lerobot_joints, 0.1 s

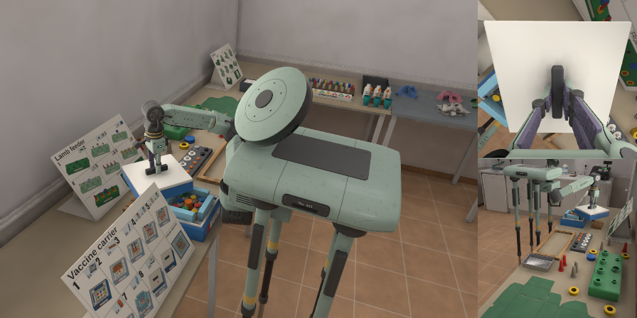R joints 71 109 -60 112 -60 108 -5, 601 -64 187, 0 1 -100, 82 -57 0, 18. Torso joints 600. Base. Camera -73 863 949, 28 -80 -53, -93 -37 7
{"j1.pos": 71.2, "j2.pos": 109.2, "j3.pos": -60.2, "j4.pos": 111.7, "j5.pos": -59.7, "j6.pos": 107.8, "j7.pos": -4.7, "grip.pos": 15, "t1.pos": 600.0, "forward.pos": 0.0, "left.pos": 0.0, "turn_left.pos": 0.0}

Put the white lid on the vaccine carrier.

{"j1.pos": 77.5, "j2.pos": 109.4, "j3.pos": -56.3, "j4.pos": 118.6, "j5.pos": -55.2, "j6.pos": 107.5, "j7.pos": -21.8, "grip.pos": 7, "t1.pos": 599.6, "forward.pos": 0.0, "left.pos": 0.0, "turn_left.pos": 0.0}
